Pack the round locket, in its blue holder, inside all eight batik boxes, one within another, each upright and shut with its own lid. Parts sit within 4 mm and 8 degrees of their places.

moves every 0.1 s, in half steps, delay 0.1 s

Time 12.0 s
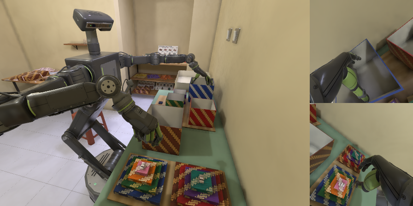C529 R493586341500600500597500475038t515520624i524574626m506573625r490540566l478539560e395551327 L590597511500600500405500530096t504520618i521394624m503366617r487393622l472396602e499556552

L485412483e502462492
Re503498501 L472428466e500466496
L457452447e497476502
L448466431
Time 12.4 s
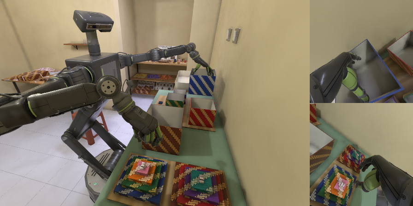C529 R493586341500600500597500475038t515520624i524574626m506573625r490540566l478539560e395551327 L587579507499600500405499530096t504520618i521394624m503366617r487393622l472396602e500549551

L439482422
L436484420
L435482418
L435482418
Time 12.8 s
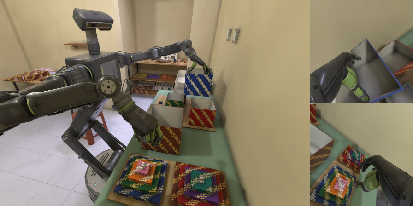C529 R493586340500600500597500475038t515520624i524574626m506573625r490540566l478539560e395550327 L574574490500600500405500530096t504520618i521394624m503366617r487393622l472396602e499546551

L437482419
L437482419500500500500e513482468
L436482420e515478460
L436482420e516480454
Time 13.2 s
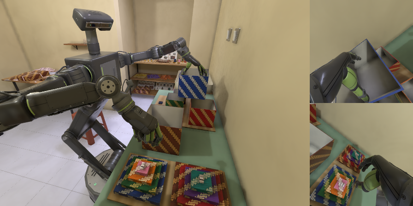C529 R493586340500600500597500475038t515520624i524574626m506573625r490540566l478539560e395550327 L560571472500600500405500530096t504520618i521394624m503366617r487393622l472396602e502543545

L436484420e518484449
L436484420e516480443
L437486422e514480439
L437484422e512480433
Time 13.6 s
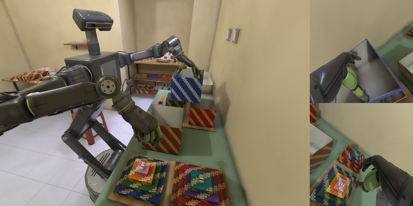C529 R493586340500600500597500475038t515520624i524574626m506573625r490540566l478539560e395550327 L546568454500600500405500530096t504520618i521394624m503366617r487393622l472396602e505539534

L436486420e510482430
L436486420e506480423
L436488420e502480421
L436488420e497480417
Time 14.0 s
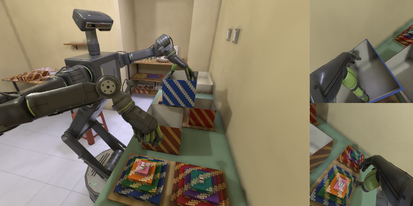C529 R493586340500600500597500475038t515520624i524574626m506573625r490540566l478539560e395550327 L532565436501600500405500530096t504520618i521394624m503366617r487393622l472396602e507535518

L437486422e492478415
L438490423e487482416
L445498431e484488422
L452504443
